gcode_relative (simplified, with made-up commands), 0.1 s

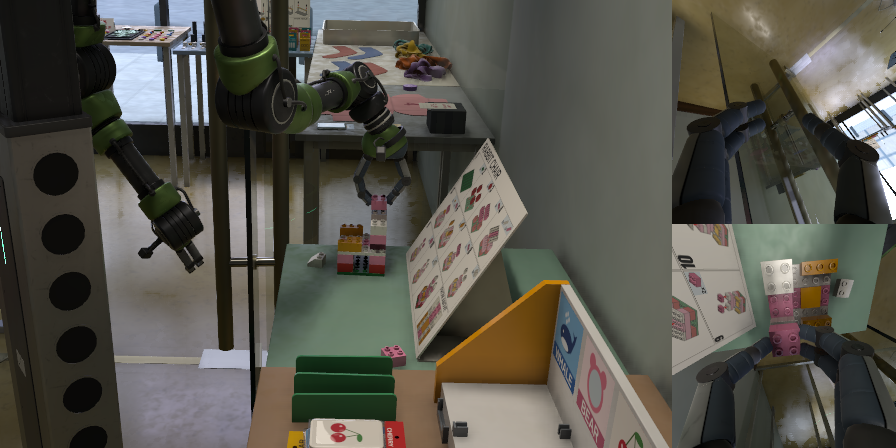R 537 -48 901, -3 2 -100, -78 63 4, 25, tips 0 -20 144, 12 22 146, -12 22 146. L 242 270 724, 43 46 -78, -19 89 42, 41, tips 0 29 145, 12 -28 147, -12 -28 147. Base. Camera -406 -1196 1436, 54 75 -37, 81 -58 2

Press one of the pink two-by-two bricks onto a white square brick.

T1 G91 G1 X0.6 Y-0.3 Z-1.3 A0.1 B0.6 C0.2 S10.2
T2 G91 G1 X0.0 Y0.0 Z0.0 A0.0 B0.0 C0.0 S40.8
